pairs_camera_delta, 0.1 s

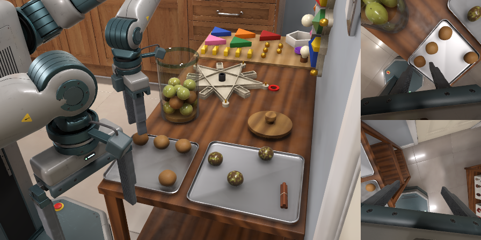R -137 167 600, 5 83 56, -67 44 -60, 128. L -118 12 987, 5 83 56, 50 46 -73, 52. Base. Camera 636, -5 -82 -56

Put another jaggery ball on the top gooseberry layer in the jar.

R: position x=+0 y=+0 z=+0 | L: position x=+1 y=+5 z=+4 | base forward=+0 left=+0 turn_left=+0.0
